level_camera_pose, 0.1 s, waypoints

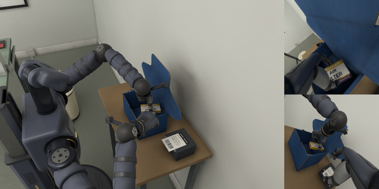R 26 741 631, 20 93 31, 49 -37 79, 65, tips 15 6 125, 24 86 125, 7 87 125, -10 40 66, -21 39 59. L 44 809 822, 19 98 -12, 8 -14 -99, 51, tips 15 -12 125, 23 -78 126, 6 -79 125, -10 -43 56, -22 -42 51. Base. Camera 1738, 0 66 75, 100 0 0
R507685408520593531549463579065t500500500i500500500m500500500r500500500l500500500 L511702455519598488508486401051t500500500i500500500m500500500r500500500l500500500 B500500500

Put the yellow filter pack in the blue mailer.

R507685408520593531551463578065r500501499l500500499 L511718455519598488508486401036t500488499i500506500m500506499
